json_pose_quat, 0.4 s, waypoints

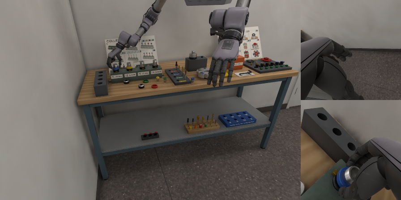R 348 -530 936, 0 1 -100, 87 -49 -1, 42, tips 15 17 125, 23 74 125, 5 74 126, -12 43 56, -28 40 51. L 569 255 1086, 0 0 -100, -100 0 0, 96, tips 15 12 123, 26 -105 124, 5 -106 125, -16 -106 122, -40 -102 103. Base. Camera 1230 416 1357, -70 -51 -49, -57 82 -5
{"right": {"position": [0.348, -0.530, 0.936], "rotation": [0.003, -0.863, -0.505, 0.000], "gripper": 0.042, "thumb": [0.015, 0.017, 0.125], "index": [0.023, 0.074, 0.125], "middle": [0.005, 0.074, 0.126], "ring": [-0.012, 0.043, 0.056], "little": [-0.028, 0.040, 0.051]}, "left": {"position": [0.569, 0.255, 1.086], "rotation": [0.000, -0.707, 0.707, 0.000], "gripper": 0.096, "thumb": [0.015, 0.012, 0.123], "index": [0.026, -0.105, 0.124], "middle": [0.005, -0.106, 0.125], "ring": [-0.016, -0.106, 0.122], "little": [-0.040, -0.102, 0.103]}, "base": [0.000, 0.000, 0.000]}

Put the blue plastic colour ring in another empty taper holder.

{"right": {"position": [0.348, -0.531, 0.972], "rotation": [0.003, -0.863, -0.505, 0.001], "gripper": 0.060, "thumb": [0.015, 0.008, 0.125], "index": [0.024, 0.085, 0.126], "middle": [0.005, 0.085, 0.126], "ring": [-0.012, 0.041, 0.062], "little": [-0.027, 0.038, 0.056]}, "left": {"position": [0.569, 0.255, 1.085]}}
